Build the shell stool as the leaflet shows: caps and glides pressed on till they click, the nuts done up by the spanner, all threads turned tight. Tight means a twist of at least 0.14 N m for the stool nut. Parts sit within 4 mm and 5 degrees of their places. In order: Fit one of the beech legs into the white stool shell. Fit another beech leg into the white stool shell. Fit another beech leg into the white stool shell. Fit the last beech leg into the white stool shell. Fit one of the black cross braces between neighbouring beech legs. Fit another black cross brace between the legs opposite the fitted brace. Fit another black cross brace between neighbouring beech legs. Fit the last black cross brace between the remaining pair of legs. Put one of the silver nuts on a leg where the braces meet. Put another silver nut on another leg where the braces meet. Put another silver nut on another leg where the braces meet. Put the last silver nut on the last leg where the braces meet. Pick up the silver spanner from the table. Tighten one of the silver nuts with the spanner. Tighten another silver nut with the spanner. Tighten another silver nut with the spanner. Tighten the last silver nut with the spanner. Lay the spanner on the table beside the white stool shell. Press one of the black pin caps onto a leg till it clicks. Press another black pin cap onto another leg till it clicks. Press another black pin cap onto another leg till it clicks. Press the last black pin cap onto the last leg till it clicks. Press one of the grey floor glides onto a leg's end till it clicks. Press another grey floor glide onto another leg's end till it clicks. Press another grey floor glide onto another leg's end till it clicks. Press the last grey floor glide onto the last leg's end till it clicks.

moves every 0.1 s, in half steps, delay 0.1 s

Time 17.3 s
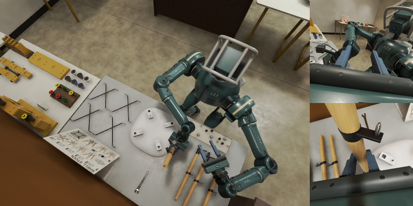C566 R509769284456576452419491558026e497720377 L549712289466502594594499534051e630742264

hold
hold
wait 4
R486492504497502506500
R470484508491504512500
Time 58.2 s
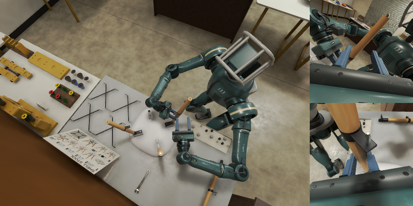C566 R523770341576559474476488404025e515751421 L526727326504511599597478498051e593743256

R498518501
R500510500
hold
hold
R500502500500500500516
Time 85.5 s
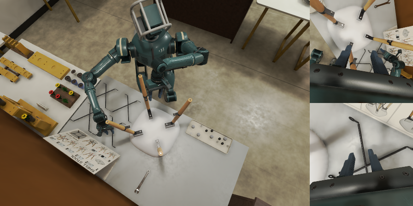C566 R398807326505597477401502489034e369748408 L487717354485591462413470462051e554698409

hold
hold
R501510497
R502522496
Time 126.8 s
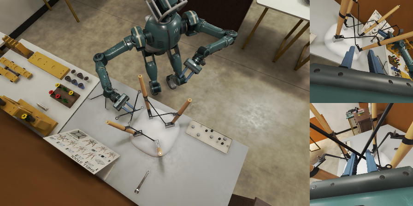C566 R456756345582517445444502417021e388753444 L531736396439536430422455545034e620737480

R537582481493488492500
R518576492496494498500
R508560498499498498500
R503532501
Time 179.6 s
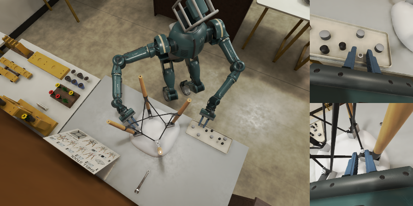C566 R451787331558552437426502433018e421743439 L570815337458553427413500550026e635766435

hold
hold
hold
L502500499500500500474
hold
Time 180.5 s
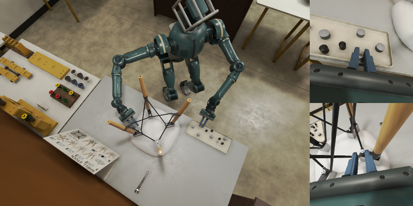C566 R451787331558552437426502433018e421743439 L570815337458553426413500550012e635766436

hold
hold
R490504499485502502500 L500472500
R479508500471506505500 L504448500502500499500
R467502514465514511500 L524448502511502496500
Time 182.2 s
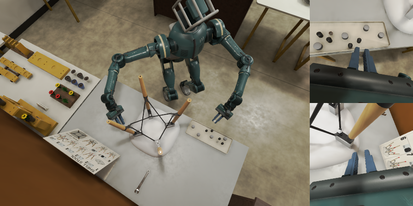C566 R426779332540570441454460421018e422743437 L590797341447570453433499574012e645754438

R491518508490474494500
R494508506494488497500
hold
hold
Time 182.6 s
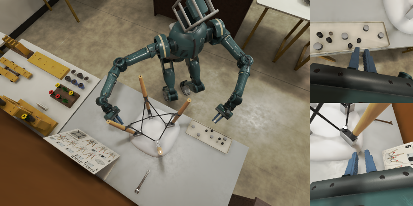C566 R425781332549566443462457418018e423745435 L590797341447570452433499574012e645754438

hold
B501499498
B508495491
L500500500 B519489480
B531483469
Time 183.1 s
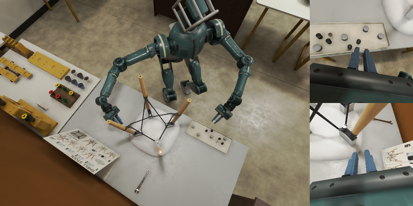C566 R422781332548566442461457419018e420745434 L587797338446570453434499575012e642754430

B540478459
B547474452
B552470447
B554469444
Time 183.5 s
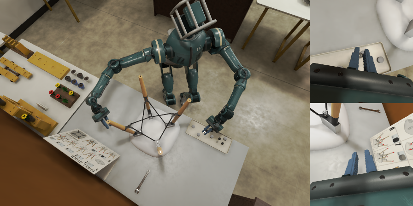C566 R396781329540566436450457425018e407745430 L561797313440570461445499583012e627754395

B553469444
B551471447
B546474452
B539478459
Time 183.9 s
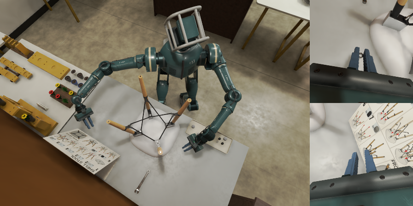C566 R364782330529566431438457434018e392745428 L524797287434570472459499591012e603754358

B529483469
B519489481
B508496492
hold
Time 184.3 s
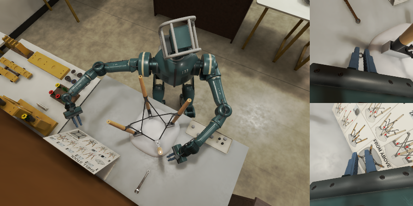C566 R348782333523566429433457439018e386745428 L503798276432570477467499594012e591754343

hold
hold
hold
hold
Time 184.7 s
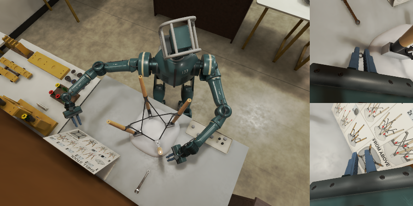C566 R348781333523566429433457439018e386745428 L504797277432570477467499594012e592754344

hold
L494486526500516504500
L488470555500532512500
L484456581500546516500
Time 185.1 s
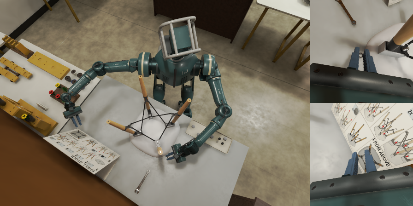C566 R348781333523566429433457439018e386745428 L502794283427567485478498598012e594755345

L483446595500556521500
L482444593500554523500
L479452579500544521500
L466482554501526513500
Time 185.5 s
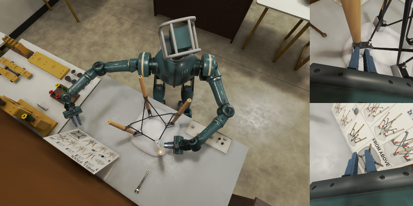C566 R348781333523566429433457439018e386745428 L499783302418555514516499599012e597758346

L459510528501510506500
L471514510
L489506502
hold
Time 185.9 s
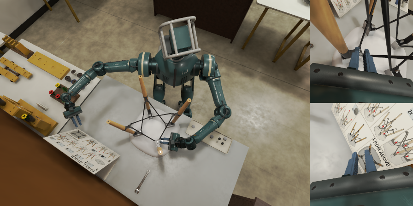C566 R348781333523566429433457439018e386745428 L493785306417553518520499598012e594760346

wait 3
L502500499
hold
L502500499
hold
hold
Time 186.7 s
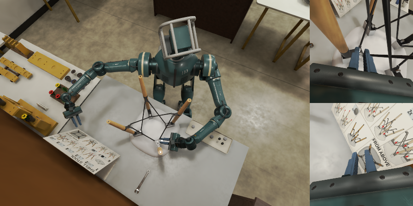C566 R348781333523566429433457439018e386745428 L493785305417553518520499598012e594760346

hold
L489506502
L479512503498500501500
L471516505497500499500
L468516505497500499500
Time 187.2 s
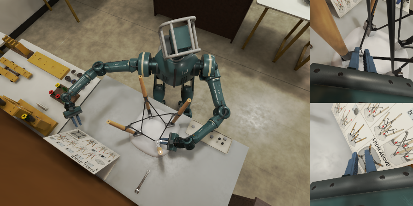C566 R348781333523566429433457439018e386745428 L489787306417553517520500598012e591761345

L472516504
L480516505
L490514503
L497514502
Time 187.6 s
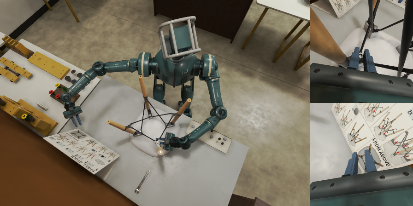C566 R348781333523566429433457439018e386745428 L485790307417553517520500598012e588763345

L500512500
L500508500
L500504500
hold
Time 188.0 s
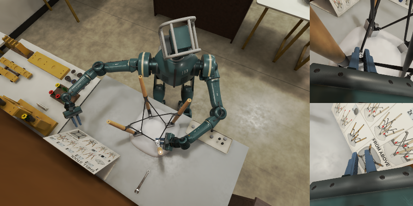C566 R348781333523566429433457439018e386745428 L485792307417554517520500598012e587764346

hold
L500498500500500500510
L502498499500500500506
hold
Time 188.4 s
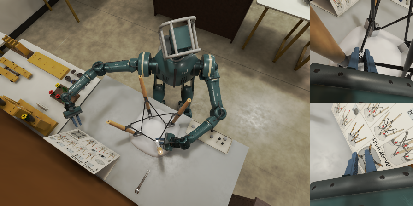C566 R348781333523566429433457439018e386745428 L485792307417554517520500598018e587764345

hold
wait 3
L521482497
L546464492500500500503
L567460489500496500500
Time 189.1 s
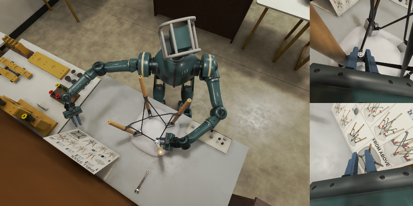C566 R348782333523566429433457439018e386745428 L488789306417554517520501598018e592762346

L582470490501492502500
L598494494502482503500
L608522500502474503500e609508548
L614532501502472503500e608506560
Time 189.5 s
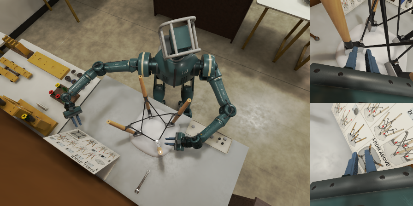C566 R348781333523566429433457439018e386745428 L508786304415552508510500600021e612762353

L614530501501470502500
L617530502501470502500
L617528502501470502500
L617530502501468502500
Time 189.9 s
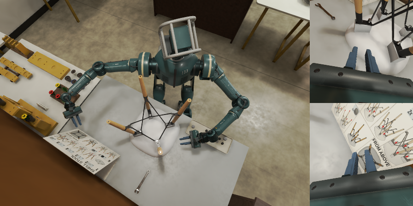C566 R348781333523566429433457439018e386745428 L533793305415551489487500599021e633762368

L618528504501468502500
L617528507502466499500
L619528506502466499500
L620528507500466500500
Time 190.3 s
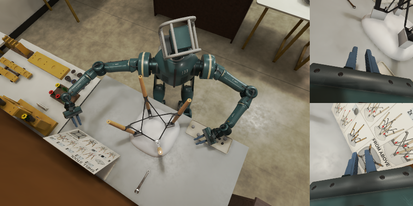C566 R348781333523566429433457439018e386745428 L559799306420551467462499592021e646758387

L620528507501464497500
L613526509501466497500
L606522508501468497500
L588520509502474496500
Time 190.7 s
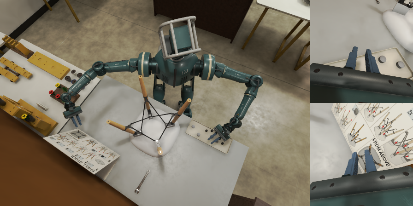C566 R348781333523566429433457439018e386745428 L585804307432551448439499579021e653751401

L567514508501480497500
L536508502501488497500
hold
hold
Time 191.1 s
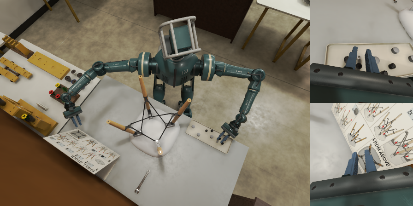C566 R348781333523566429433457439018e386745428 L597807308440553440429500571021e654747405

L498500501
hold
hold
L496518498
L494534497
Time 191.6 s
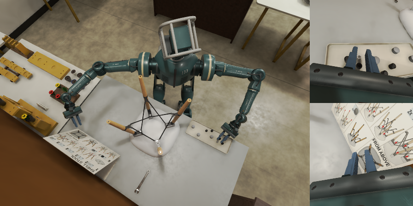C566 R348781333523566429433457439018e386745428 L597807308440553440429500571021e654748405

L493540495
L493536492
L495524496
hold
